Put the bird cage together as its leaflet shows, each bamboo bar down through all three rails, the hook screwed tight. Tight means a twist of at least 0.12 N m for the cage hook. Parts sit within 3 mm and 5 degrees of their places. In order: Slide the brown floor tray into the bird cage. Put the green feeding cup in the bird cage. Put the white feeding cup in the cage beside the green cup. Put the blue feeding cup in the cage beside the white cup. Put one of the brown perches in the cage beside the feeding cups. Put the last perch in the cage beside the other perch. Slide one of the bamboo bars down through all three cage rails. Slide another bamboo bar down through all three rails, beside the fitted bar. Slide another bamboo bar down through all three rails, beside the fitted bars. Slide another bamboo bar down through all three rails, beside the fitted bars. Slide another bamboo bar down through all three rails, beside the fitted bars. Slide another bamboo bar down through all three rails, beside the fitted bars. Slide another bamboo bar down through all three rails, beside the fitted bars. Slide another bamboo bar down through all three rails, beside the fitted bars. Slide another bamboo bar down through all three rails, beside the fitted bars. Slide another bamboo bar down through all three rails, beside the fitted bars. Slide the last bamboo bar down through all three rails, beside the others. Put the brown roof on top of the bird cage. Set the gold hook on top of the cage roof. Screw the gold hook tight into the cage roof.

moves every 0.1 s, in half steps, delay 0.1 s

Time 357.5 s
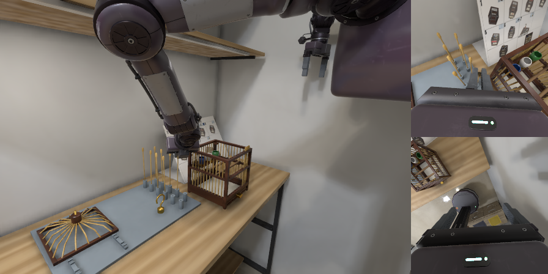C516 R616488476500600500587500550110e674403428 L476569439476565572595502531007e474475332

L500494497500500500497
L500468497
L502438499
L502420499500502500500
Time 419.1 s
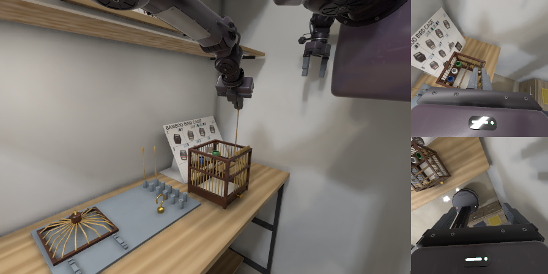C516 R616488476500600500587500550110e674403428 L532518434529566569592500461007e472461323

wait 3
L502502499
L501506502
L501508502
L502510499
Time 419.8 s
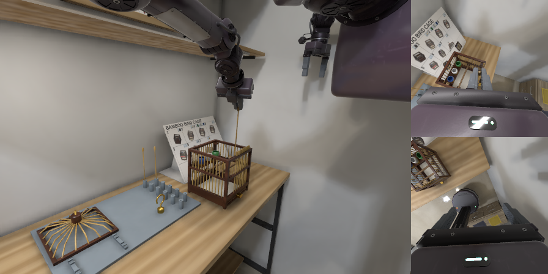C516 R616488476500600500587500550110e674403428 L532520434529566569592500461007e472461324

L500512497
L500512497
hold
hold
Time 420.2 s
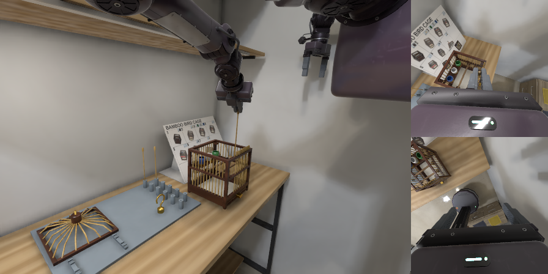C516 R616488476500600500587500550110e674403428 L532522434529566569592500461007e472462324

hold
L500518497
L502536496
L502542496501500502500
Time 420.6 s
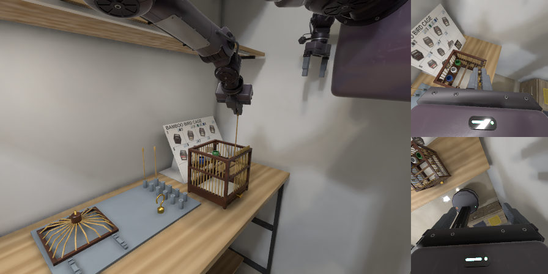C516 R616488476500600500587500550110e674403428 L532526434529567569592500461007e472464324

L500540497
L502538496
L502534496
L500528497
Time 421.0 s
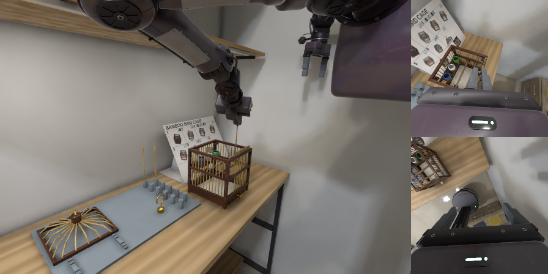C516 R616488476500600500587500550110e674403428 L532534434529566569592500461007e472467324

L500526497
L500524497
L500524497e500504510
L502524499
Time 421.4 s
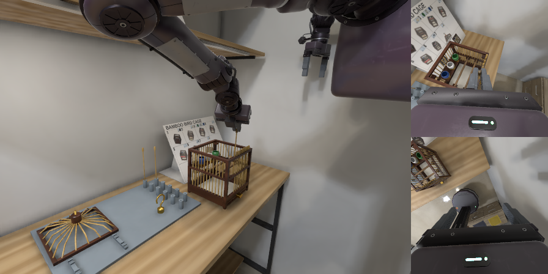C516 R616488476500600500587500550110e674403428 L532541434529566569592500461007e472469326

L502528499
L500546497
L502564496
L500568497
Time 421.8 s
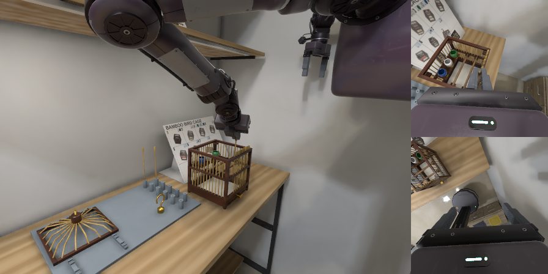C516 R616488476500600500587500550110e674403428 L532551434529566569592500461007e473474328

L499562498503498500500
L500548497
L502534496500500500500e504512517
L500518497
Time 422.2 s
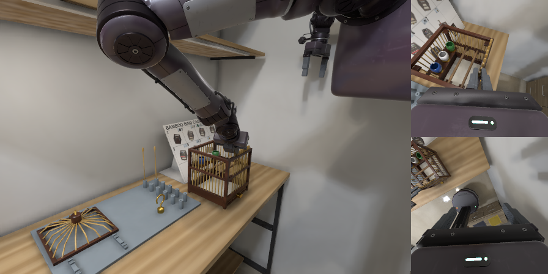C516 R616488476500600500587500550110e674403428 L532563434528566570592501462007e475478331

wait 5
L500500497
hold
hold
L500500497500500500511
hold
hold
hold
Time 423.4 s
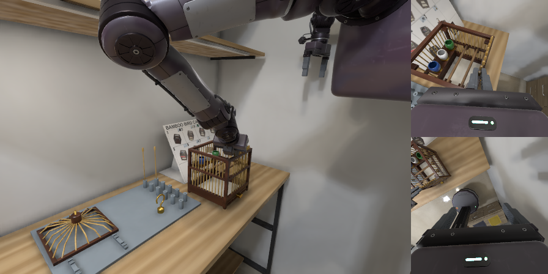C516 R616488476500600500587500550110e674403428 L532563434529566570592500462007e475479331

hold
hold
L495484494500498500506
L486462486
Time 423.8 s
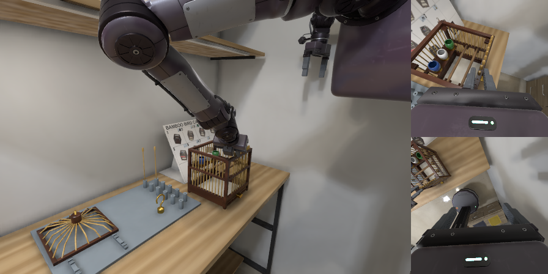C516 R616489476500600500587500550110e674403428 L532563434529566570592500462024e474478330

L461456493500490500500
L428472512500478500500
L405488528500470500500
L398492539500468500500
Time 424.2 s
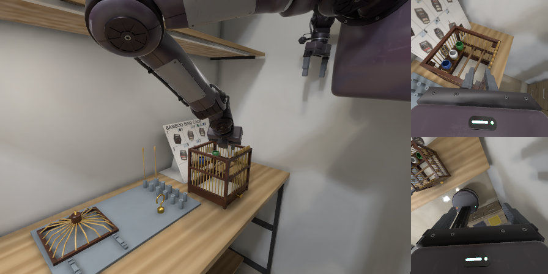C516 R616488476500600500587500550110e674403428 L520556435520566573596500473024e473474325

L398494539500468500500e498494514
L398496536500468500500e498494517
L400494535501468502500e499500518
L400494535501466502500e500504523
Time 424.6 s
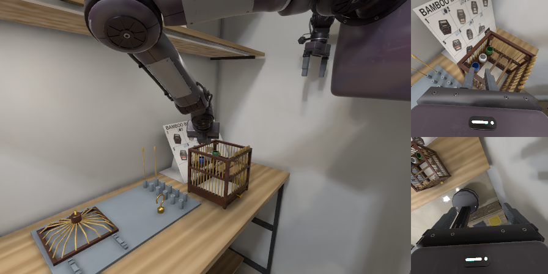C516 R616489477500600500587500550110e674403428 L497556444502566575600500498024e473473328

L397494534500466500500e501504530
L400494535500468500500
L400494535500468500500
L400496532500466500500
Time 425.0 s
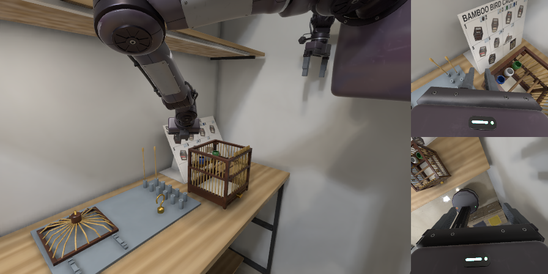C516 R616488476500600500587500550110e674403428 L474554452483566573597500523024e474474334

L404494531501468502500
L413494526500472500500
L434496520500478500500e508504542
L456496512501484502500
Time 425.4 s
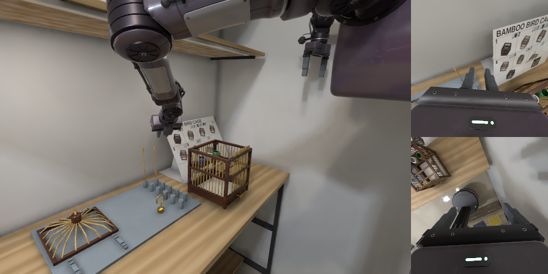C516 R616488476500600500587500550110e675403428 L453554459467566568590499544024e475476342

L477496506498492501500
L493496501500496500500
hold
hold
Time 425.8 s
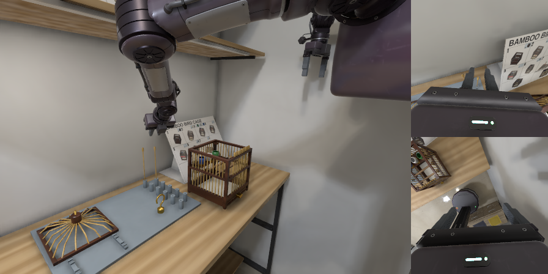C516 R616488476500600500587500550110e675403428 L448554461463566566587500550024e475476344

hold
hold
L500522500500502500500
L497546503499502498500
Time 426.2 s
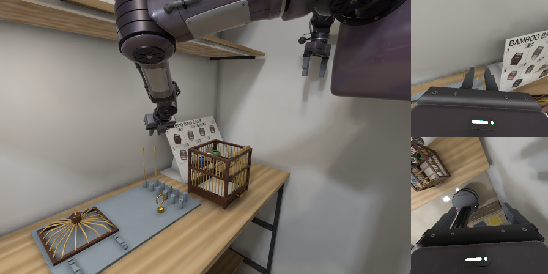C516 R616488476500600500587500550110e675403428 L448555461463566566587500549024e476477344

L498554501
L498548501
L500542500499502498500
L500532500
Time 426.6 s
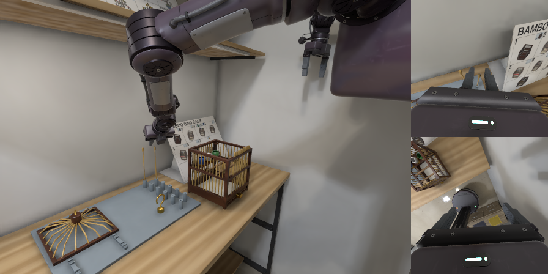C516 R616488476500600500587500550110e675403428 L447567462465567565588499548024e479483349

L502516499
hold
hold
L500498497500500500483
hold
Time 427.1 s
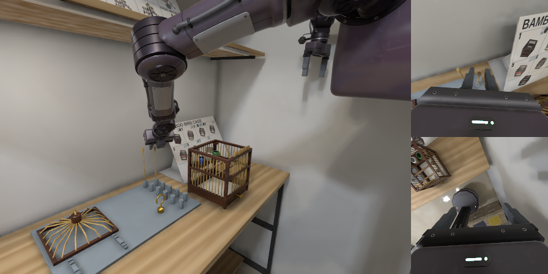C516 R616488476500600500587500550110e675403428 L447569462465567565588499548024e480484350

hold
L503498497
hold
hold
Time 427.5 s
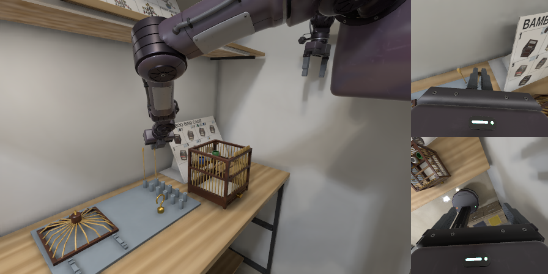C516 R616488476500600500587500550110e675403428 L447569462465567565588499548007e480484350

L500494497500500500497
L502470499e494486502
L503444497e487470493
L509428492501502502500e482466481
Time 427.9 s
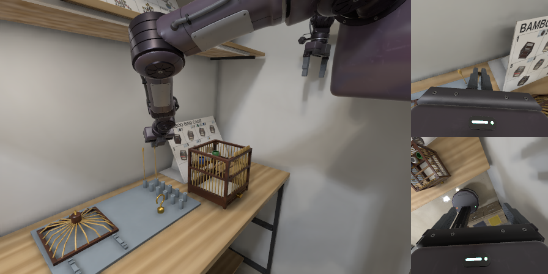C516 R616488476500600500587500550110e675403428 L448563462465567565588499548007e478480348

L520422486501506502500e482466471
L544428475500514500500
L566436464500524500500
L574442458500528500500
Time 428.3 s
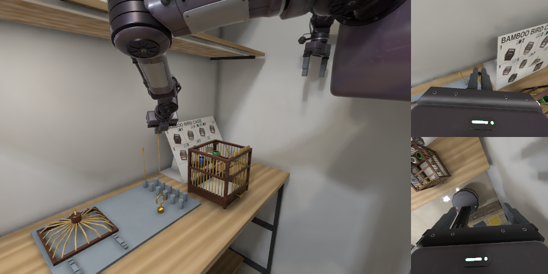C516 R616488476500600500587500550110e675403428 L457548457472567569592499538007e473472337

L576442457500528500500
L579444457500528500500
L577444458500528500500
L580446459500528500500
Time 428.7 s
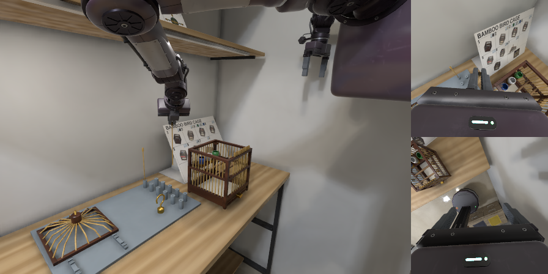C516 R616488476500600500587500550110e674403428 L473535447486566574598500518007e472467323

L583448459500528500500e501476460
L585448459500528500500e502476465
L587452461500528500500e503482469
L592460464500530500500
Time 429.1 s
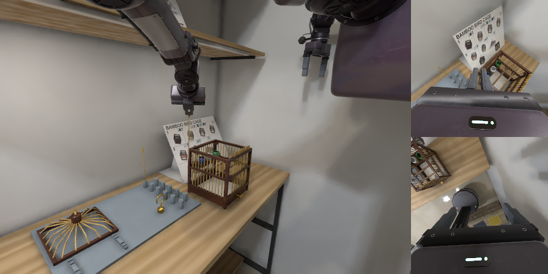C516 R616488476500600500587500550110e674403428 L491524438502566575600500498007e473462314

L597466468500530500500
L602476474500530500500
L602486480500528500500
L597494483500526500500
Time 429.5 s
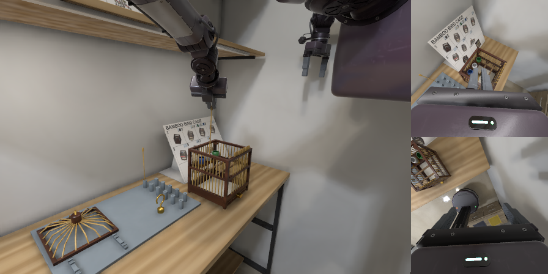C516 R616488476500600500587500550110e674403428 L513519432518566573597500476007e473461312

L588498488500522500500
L569500490500518500500
L549500491500514500500
L526498494
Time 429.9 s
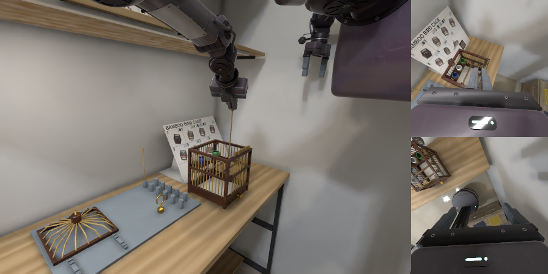C516 R616489476500600500587500550110e674403428 L529519431528566569593501462007e472462317

hold
hold
hold
hold
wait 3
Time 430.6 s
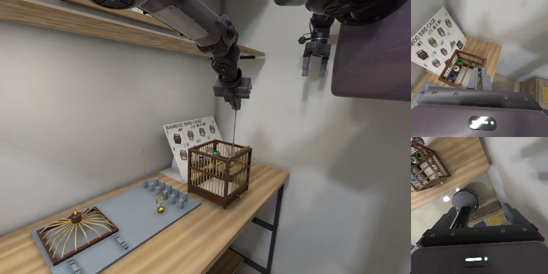C516 R616488476500600500587500550110e674403428 L530519431528566569592501462007e472462317

hold
L503502500
L505506503
L505508503
L501510502
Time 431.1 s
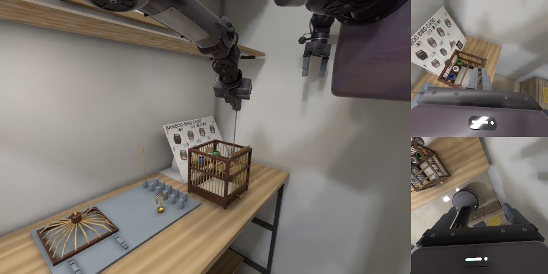C516 R616488476500600500587500550110e674403428 L530520431528566569592501462007e472463319

L500512500e499496508
L502512499e498496507
Le498500504
L502502496
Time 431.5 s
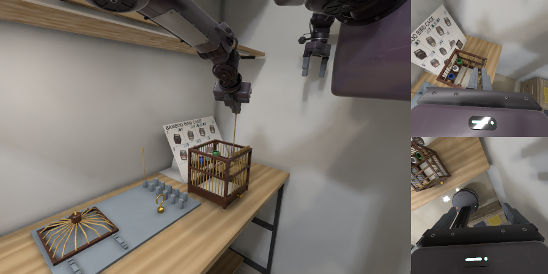C516 R616489476500600500587500550110e674403428 L530522432528566569592501462007e472463319

hold
hold
L502516499
L502534499
L502542496
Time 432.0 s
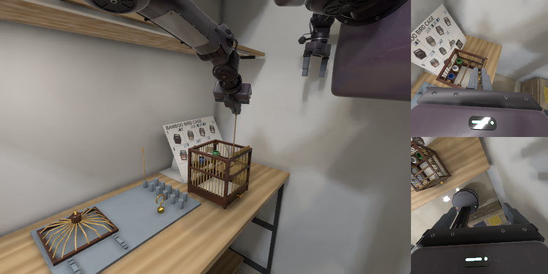C516 R616488476500600500587500550110e674403428 L530525432528567569592501462007e472464320

L500540497
L500538497
L500534497502500499500
L502528496
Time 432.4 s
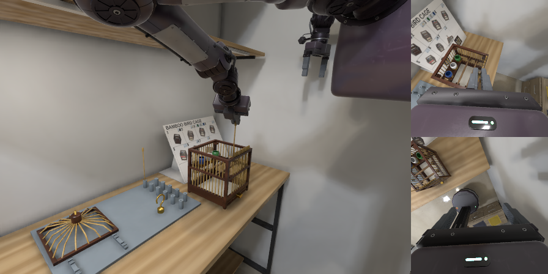C516 R616488476500600500587500550110e674403428 L530534432528566569592500462007e473467321

L502526496
L502524499
L502524499
L500524497
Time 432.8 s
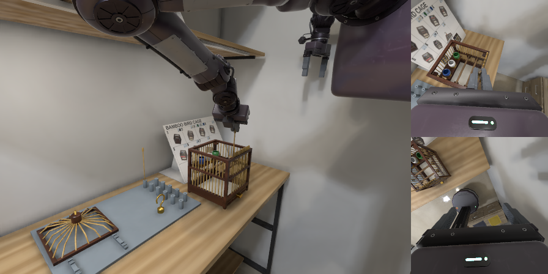C516 R616488476500600500587500550110e674403428 L530540432529566570592500461007e473470322

L500528497
L503546497
L503564497
L500568497e504524525
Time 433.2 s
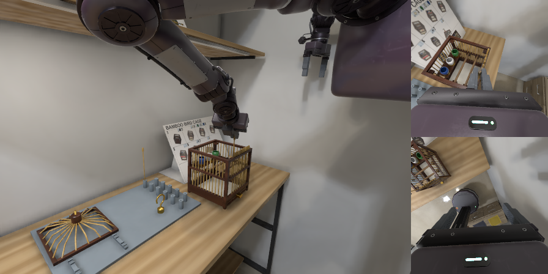C516 R616488476500600500587500550110e674403428 L530549431529566569592500461007e474474324

L500562497
L502550499
L502534499
L502516496
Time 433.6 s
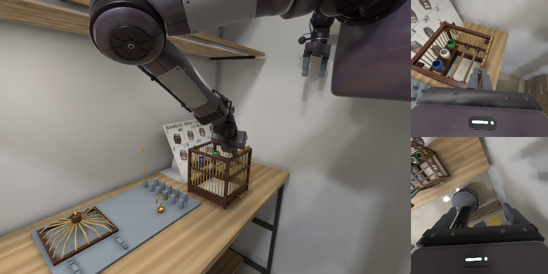C516 R616488476500600500587500550110e674403428 L530562432529566569592500462007e475478327

L503506497
hold
hold
L500500497498500501511
hold
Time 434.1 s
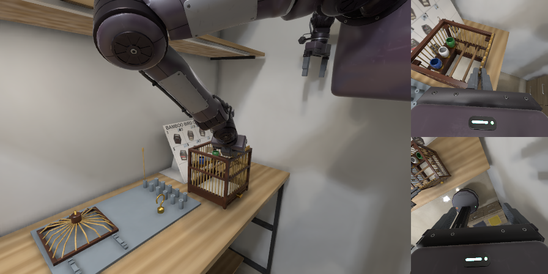C516 R616488476500600500587500550110e674403428 L530563431529566570592500462007e475479328

L502500499500500500500
hold
hold
L500498497
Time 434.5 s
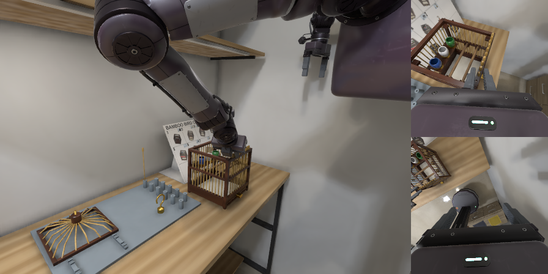C516 R616488476500600500587500550110e674403428 L530564431529566569592500462018e475479328

L497484493500500500506
L486462483500498500500
L461456490500488500500
L428472509500476500500
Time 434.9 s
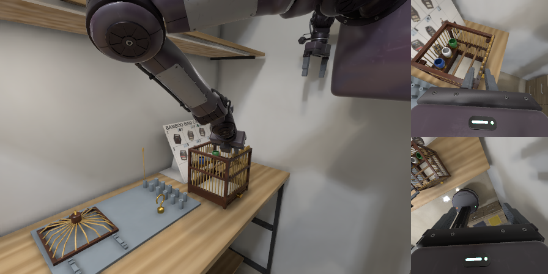C516 R616488476500600500587500550110e674403428 L526558430526566570594500465024e474475323

L405488525500468500500
L399496530500466500500
L397496532500464500500
L399496530500464500500e498498514
